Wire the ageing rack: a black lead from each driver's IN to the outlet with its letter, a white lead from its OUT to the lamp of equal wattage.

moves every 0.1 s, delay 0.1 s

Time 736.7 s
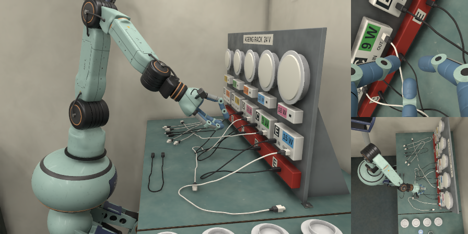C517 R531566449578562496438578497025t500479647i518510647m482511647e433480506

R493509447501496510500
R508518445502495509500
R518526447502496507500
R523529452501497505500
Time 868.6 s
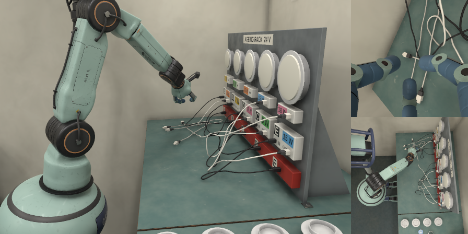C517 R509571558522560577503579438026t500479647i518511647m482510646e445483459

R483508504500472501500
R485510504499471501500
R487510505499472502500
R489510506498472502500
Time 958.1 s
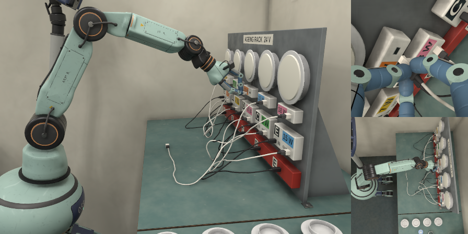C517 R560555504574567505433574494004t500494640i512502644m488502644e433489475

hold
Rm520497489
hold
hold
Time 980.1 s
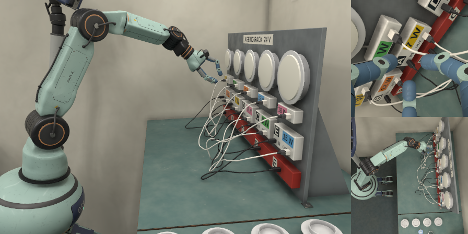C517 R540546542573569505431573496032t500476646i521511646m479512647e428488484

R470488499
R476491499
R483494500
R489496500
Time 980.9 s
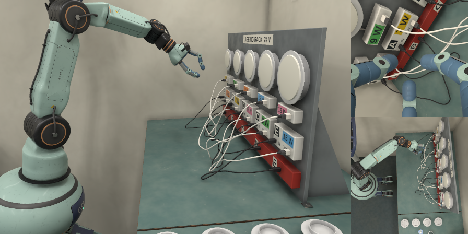C517 R523539541572569505431572496032t500476646i521511646m479512647e417482476

hold
hold
hold
hold
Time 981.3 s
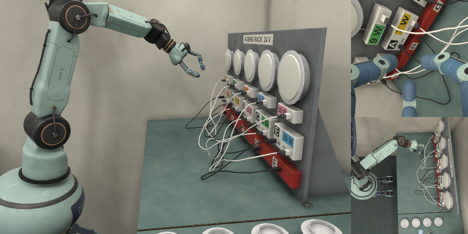C517 R523539541572569505431572496032t500476646i521511646m479512647e417482476

hold
hold
hold
hold
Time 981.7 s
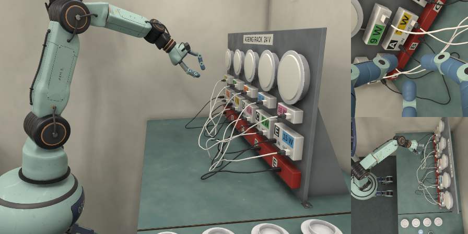C517 R523539541572569505431572496032t500476646i521511646m479512647e417482476

done
